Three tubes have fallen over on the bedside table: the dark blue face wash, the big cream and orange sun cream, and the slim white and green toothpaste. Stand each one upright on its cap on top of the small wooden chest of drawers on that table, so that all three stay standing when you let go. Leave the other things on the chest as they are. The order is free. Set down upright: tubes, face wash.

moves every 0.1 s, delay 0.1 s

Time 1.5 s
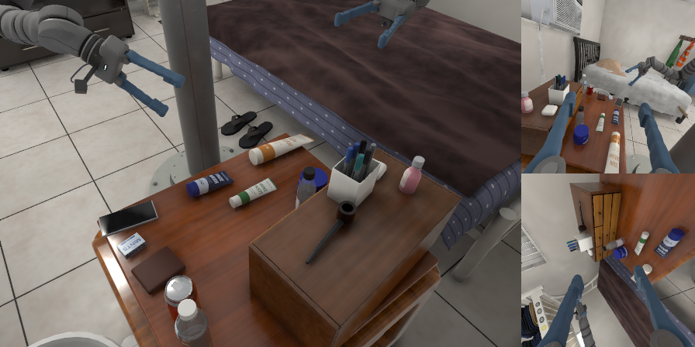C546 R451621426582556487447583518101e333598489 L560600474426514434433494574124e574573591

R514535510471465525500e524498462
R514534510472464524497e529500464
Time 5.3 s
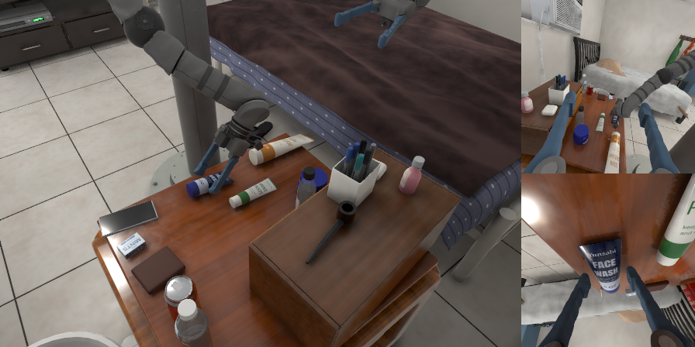C546 R460697432447576463558500419073e428598472 L560600474427514434432494573124e574573591

hold
hold
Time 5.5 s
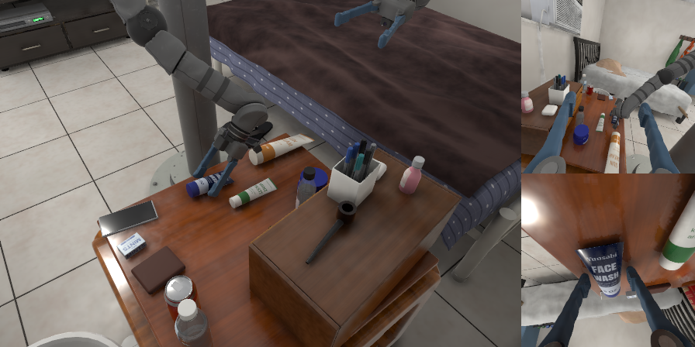C546 R460699432448576462558500419073e430598473 L560600474427514434432494573124e574573591

R500501500
hold
R500500500500500500472
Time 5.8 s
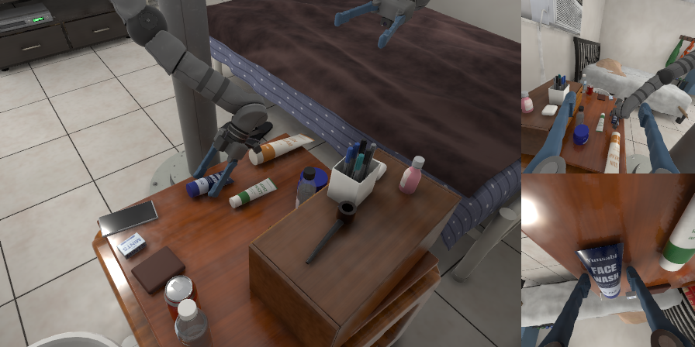C546 R460699432448577462558500419073e430598473 L560600474426514434432494573124e574573591

R500500500
hold
hold
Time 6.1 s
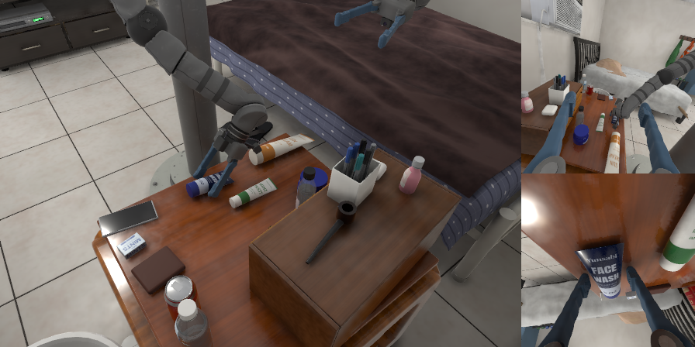C546 R460699432448577462558500419073e430598473 L560600474427514434432494573124e574573591

hold
hold
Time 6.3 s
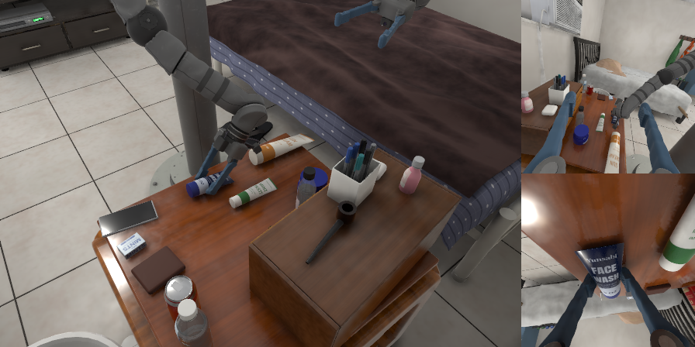C546 R460699432448577462558500419047e430598473 L560600474427514434432494573124e574573591

R501495501
R502487501
